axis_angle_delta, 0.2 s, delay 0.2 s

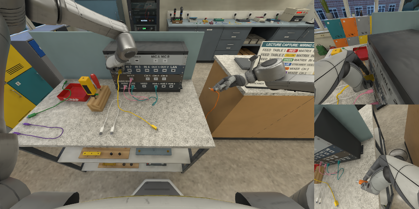R 598 -327 1026, -30 85 -43, 81 -1 -59, 2, tips 16 35 134, 18 57 136, 7 48 68, -11 47 60. L 738 240 1062, 49 1 -87, 7 -100 3, 10, tips 15 -29 134, 17 -64 136, 7 -48 68, -11 -47 60. Base. Head 0 48. Camera 136 -2 1410, 67 0 -75, 0 -100 0

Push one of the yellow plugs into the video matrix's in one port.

right position: -0.1 0.0 0.1; rotation: -0.67 -0.74 0.00 0.1; gripper: 0.0; thumb: 0.6 1.6 -0.4; index: 0.3 -1.6 -0.7; middle: 0.0 0.0 0.0; ring: 0.0 0.1 0.0
left position: -6.1 3.8 6.2; rotation: 0.02 -0.21 -0.98 11.2; gripper: 1.9; thumb: -0.1 0.5 0.0; index: -0.1 -1.1 -0.1; middle: 0.0 0.3 0.5; ring: 0.0 0.1 0.6
base: 0.0 0.0 0.0
head: 0.0 -0.2
